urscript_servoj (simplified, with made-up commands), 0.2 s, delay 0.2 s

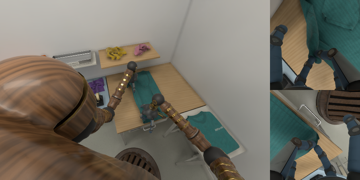R joints 15 38 -85 102 50 -96 -61, 425 163 867, -17 14 -98, -76 61 22, 0, tips 0 -10 174, 116 0 177, 0 8 173, -115 0 177. L joints 52 21 -40 101 3 -105 135, 656 494 913, 17 23 -96, 82 -57 1, 0, tips 0 12 177, 115 0 177, 0 -9 175, -115 0 177. Torso joints 461. Base. Head 35 52. Camera 98 46 1698, 50 35 -79, 57 -82 0
right: servoj([0.2689, 0.6572, -1.4818, 1.7789, 0.8656, -1.6791, -1.0733])
right: rq_move(255)
right: set_thumb([0.000, -0.010, 0.174])
right: set_index([0.116, 0.000, 0.177])
right: set_middle([0.000, 0.008, 0.173])
right: set_ring([-0.115, 0.000, 0.177])
left: servoj([0.9010, 0.3731, -0.7021, 1.7690, 0.0494, -1.8319, 2.3516])
left: rq_move(254)
left: set_thumb([0.000, 0.012, 0.177])
left: set_index([0.115, 0.000, 0.177])
left: set_middle([0.000, -0.009, 0.175])
left: set_ring([-0.115, 0.000, 0.177])
set_torso([0.461])
set_base([0.000, 0.000, 0.0000])
set_head([0.6100, 0.9091])

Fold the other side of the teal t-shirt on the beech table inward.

right: servoj([0.2017, 0.6741, -1.5056, 1.7786, 0.8239, -1.6891, -1.0604])
right: set_thumb([0.000, 0.007, 0.162])
right: set_middle([0.000, -0.017, 0.154])
left: servoj([0.9833, 0.3067, -0.6998, 1.8072, 0.0068, -1.8300, 2.3712])
left: rq_move(255)
left: set_thumb([0.000, 0.002, 0.171])
left: set_index([0.116, 0.000, 0.178])
left: set_middle([0.000, 0.004, 0.167])
set_base([0.000, 0.000, 0.0004])
